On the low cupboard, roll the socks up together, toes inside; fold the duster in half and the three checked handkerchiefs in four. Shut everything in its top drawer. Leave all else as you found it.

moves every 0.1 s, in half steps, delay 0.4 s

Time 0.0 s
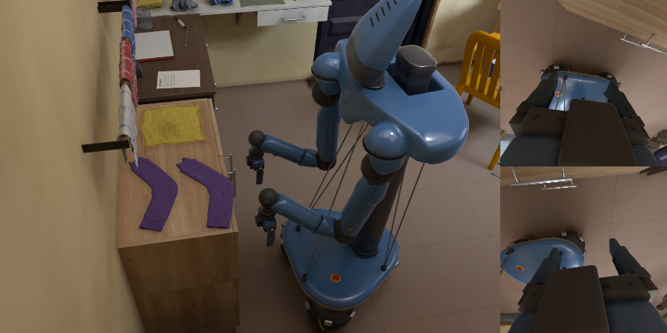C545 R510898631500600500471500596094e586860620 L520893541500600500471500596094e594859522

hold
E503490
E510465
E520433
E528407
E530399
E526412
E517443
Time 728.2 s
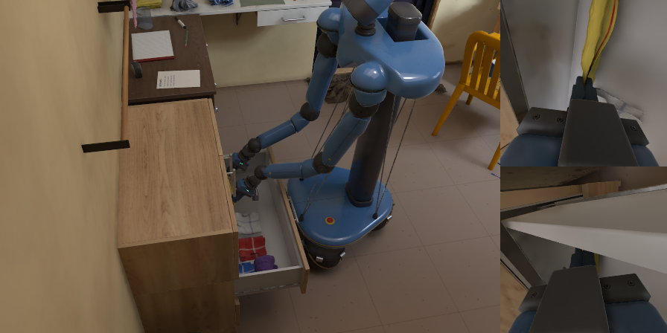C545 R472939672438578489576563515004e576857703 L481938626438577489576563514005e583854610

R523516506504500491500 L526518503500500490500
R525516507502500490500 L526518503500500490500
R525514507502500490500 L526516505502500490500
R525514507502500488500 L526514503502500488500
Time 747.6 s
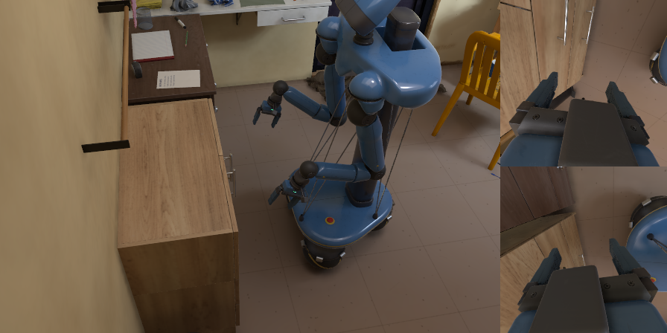C545 R519888713467594494593534517094e611865703 L535896585452587492586548516094e639862609

done
